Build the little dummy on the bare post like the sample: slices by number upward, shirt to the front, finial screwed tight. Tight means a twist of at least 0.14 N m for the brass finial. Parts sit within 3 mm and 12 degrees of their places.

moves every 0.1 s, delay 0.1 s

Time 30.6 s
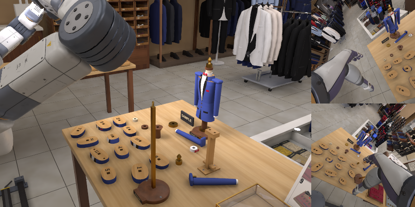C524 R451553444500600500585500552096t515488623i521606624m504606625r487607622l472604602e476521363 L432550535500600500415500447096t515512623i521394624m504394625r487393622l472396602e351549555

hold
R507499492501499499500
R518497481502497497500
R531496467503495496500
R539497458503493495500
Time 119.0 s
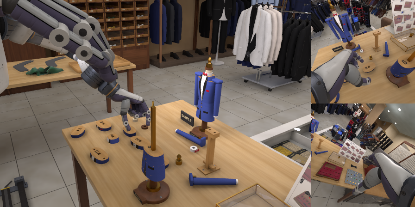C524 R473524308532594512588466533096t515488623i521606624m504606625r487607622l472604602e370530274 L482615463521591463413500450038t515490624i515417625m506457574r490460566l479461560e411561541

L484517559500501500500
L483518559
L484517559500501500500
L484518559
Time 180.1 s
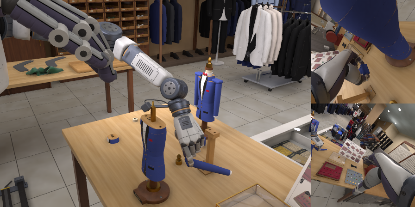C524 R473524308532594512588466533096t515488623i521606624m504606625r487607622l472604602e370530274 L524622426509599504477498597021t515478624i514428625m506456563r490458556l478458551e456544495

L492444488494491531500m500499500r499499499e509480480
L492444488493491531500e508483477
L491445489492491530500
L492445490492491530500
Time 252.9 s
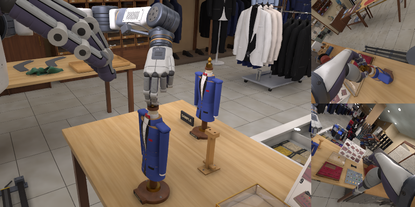C524 R473524309532594512588466533096t515488623i521606624m504606625r487607622l472604602e370530274 L498573419501600500531500595016t516468624i524438625m507438625r490457556l478458551e457533499

L501500499500546501500t499495499i499503499m500503499
L500500499501521501500t500501500i499500500m500499500
L499500500501498500500t499503500i500498500m500497500
L499500501501484500500t499504500i500496500m500495500
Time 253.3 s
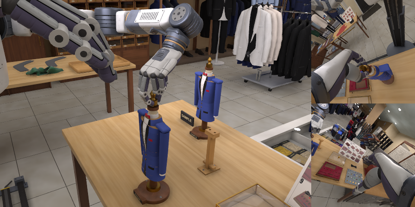C524 R473524308531594512588466533096t515488623i521606624m504606625r487607622l472604602e370530274 L498573419500600499572501569018t517470625i524437625m507437625r490457556l478458551e460532489

L500500501501471500500t499504500i500494500m500495500r500502502l500501502
L500500500501458500500m500496500r500501504l500501503
L499500500500448500500i500498500r500502507l501503504e484497547
L499500501499445500500l501501505
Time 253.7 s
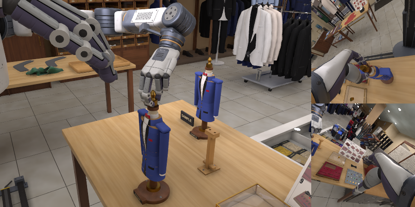C524 R474524308531594512588466533096t515488623i521606624m504606625r487607622l472604602e370530274 L498573419500600501538499593028t515475624i524431625m507432625r490458559l478460553e456532502

L499499501499446500500r500500504
L499499500499449500500r500500502l500500503e485479529
L499499499499451500500r500500502
L499500498499453500500l500500502
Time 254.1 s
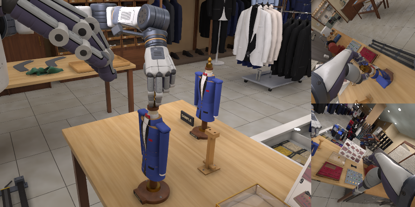C524 R473524309532594512588466533096t515488623i521606624m504606625r487607622l472604602e370529274 L498573419500600500470500595029t515475624i524431625m507431625r490459564l478461558e450525513

L499500498500453500500r500500502e499488501
L500500499500452500500r500501501
L500500500500450500500
L501500500500448500500l501500500e512490475
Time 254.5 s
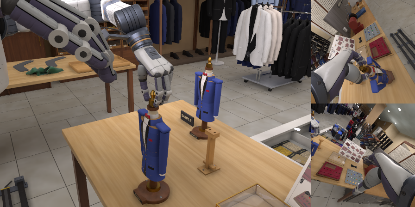C524 R473524309531594512588466533096t515488623i521606624m504606625r487607622l472604602e370530274 L497573419500600500420500560029t515475624i524431625m507431625r490460566l478461559e451521512

L501500499500446500500
L501500499500444500500
L501500499501444500500e517495452
L500500499501444501500
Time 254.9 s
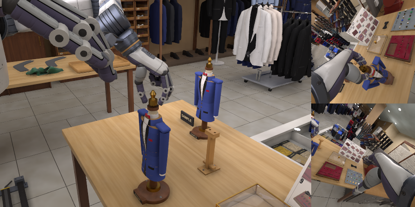C524 R473524309531594512588466533096t515488623i521606624m504606625r487607622l472604602e370530274 L498573419500600499400500494029t515475624i524431625m507431625r490460566l479461559e457519498

L500500499501444501500e512495449
L499501500501444501500e508484446
L500501500502444501500t500497500i500502500m500502500e502468446
L500499500502460501500t500495500i500505500m500504500e498469460
